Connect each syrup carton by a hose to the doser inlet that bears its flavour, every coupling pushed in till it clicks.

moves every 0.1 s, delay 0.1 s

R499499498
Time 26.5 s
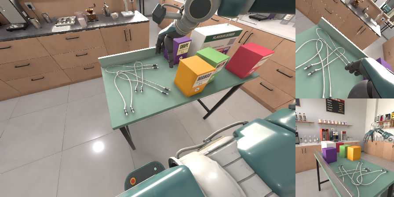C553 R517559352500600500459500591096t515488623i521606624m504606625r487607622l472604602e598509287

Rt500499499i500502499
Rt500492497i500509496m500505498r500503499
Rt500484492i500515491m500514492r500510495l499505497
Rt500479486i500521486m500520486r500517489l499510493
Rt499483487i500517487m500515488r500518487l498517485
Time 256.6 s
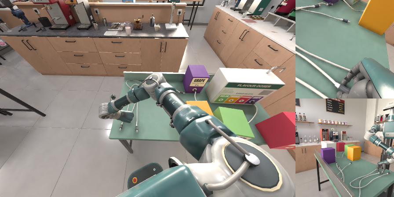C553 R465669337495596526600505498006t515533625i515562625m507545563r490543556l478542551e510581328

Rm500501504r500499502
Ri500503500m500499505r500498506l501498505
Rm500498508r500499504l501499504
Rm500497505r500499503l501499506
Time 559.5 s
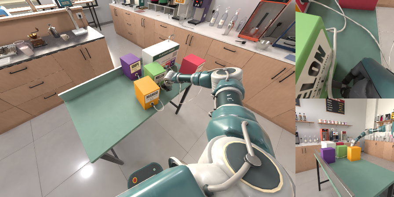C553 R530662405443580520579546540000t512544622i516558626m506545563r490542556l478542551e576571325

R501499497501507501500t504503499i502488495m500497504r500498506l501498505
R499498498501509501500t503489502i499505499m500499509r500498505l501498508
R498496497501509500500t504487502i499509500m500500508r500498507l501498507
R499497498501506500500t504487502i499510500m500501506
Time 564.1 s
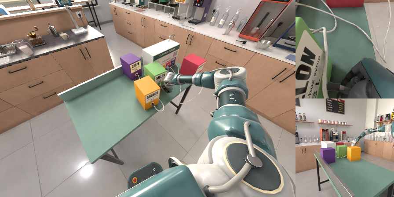C553 R532662402445579528583547529006t515531624i515562625m507543571r490541563l479539558e579569323

hold
Rt500504500i501495500
Rt500504500i500495500
Rt501505499i501494498r500500499
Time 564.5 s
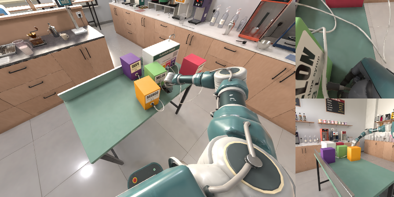C553 R532662402445579528583547529000t515535624i516558626m506543574r490540566l478539560e579569323

Rt501514495i502485494m500500497r500500497l501500497
Rt502516494i503483493
Rm500500497r500500497
Rm500500497r500500497l501501497
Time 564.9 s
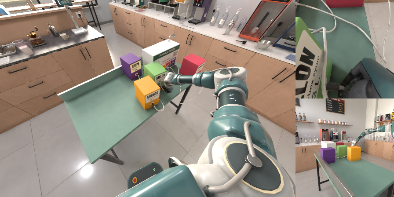C553 R532662402445579528583547529000t515538624i516554625m506544572r490540564l479539558e579569323

Rm500500497r500500497
Rm500500497r500500497
Rm500500497r500500497l500500498
Ri503486495
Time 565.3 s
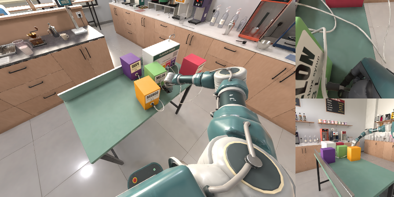C553 R532662402445579528583547529000t515538624i516554625m506544569r490540561l479540555e579569323

R500498498501500500500t501510497i501491497m501500500r500501500l501500500
Rt501501499i500500499m500499503r500501504l500500502
R501495499t500495500i498506500m500500506r500500504l500499506
R502493500t500494500i499507500m500500506r500499503l500499505
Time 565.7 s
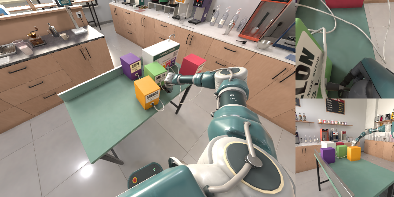C553 R532662402445579529583547530000t515537624i516555625m507544568r490540560l479540554e580569323

Rt501505499i501495499r500500503
Rt501513497i502487496m500500499r500501500l500500499
Rt502520494i503480493m500500497r500501498l501500497
Rt502515495i503484494
